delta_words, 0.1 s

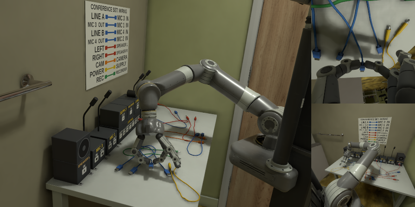R 23 527 887, 13 92 -36, 98 -17 -8, 8, tips 0 -18 158, 30 100 174, 0 13 160, -30 100 174. Camera 574, 2 30 95, 100 -7 0

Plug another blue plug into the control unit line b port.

R left 2 cw 6 close 8t500506497i500496501m500490495r500497502
